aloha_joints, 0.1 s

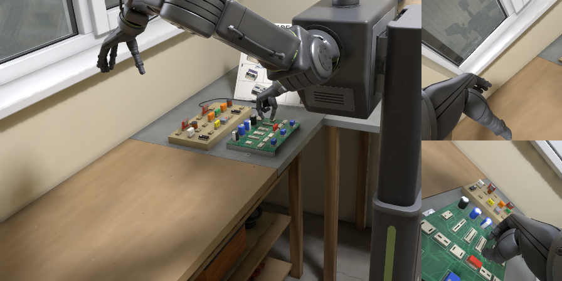R joints 73 75 -115 130 14 -52 88, 393 -273 78, 0 0 -100, 100 1 0, 11, tips 13 22 104, 13 55 105, 4 36 75, -8 34 50, -18 33 45. L joints -22 127 33 115 95 -55 51, 502 266 417, 0 0 -100, -100 0 0, 81, tips 13 10 103, 18 -89 104, 3 -90 105, -11 -90 102, -24 -88 86. Torso joints 789. Base. Camera -308 1170 796, 49 -75 -44, -86 -51 -9
[-0.380, 2.211, 0.575, 2.011, 1.657, -0.956, 0.893, 1.00, 0.013, 0.010, 0.103, 0.018, -0.089, 0.104, 0.003, -0.090, 0.105, -0.011, -0.090, 0.102, -0.024, -0.088, 0.086, 1.266, 1.314, -2.015, 2.263, 0.242, -0.910, 1.528, 0.13, 0.013, 0.022, 0.104, 0.013, 0.055, 0.105, 0.004, 0.036, 0.075, -0.008, 0.034, 0.050, -0.018, 0.033, 0.045, 0.789, 0.000, 0.000, 0.000]

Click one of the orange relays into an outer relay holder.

[-0.381, 2.211, 0.575, 2.010, 1.658, -0.956, 0.892, 1.00, 0.013, 0.010, 0.103, 0.018, -0.089, 0.104, 0.003, -0.090, 0.105, -0.011, -0.090, 0.102, -0.024, -0.088, 0.086, 1.361, 1.186, -1.994, 2.093, 0.424, -0.867, 1.452, 0.14, 0.012, 0.022, 0.104, 0.013, 0.056, 0.105, 0.004, 0.035, 0.067, -0.008, 0.034, 0.054, -0.017, 0.033, 0.049, 0.789, 0.000, 0.000, 0.000]
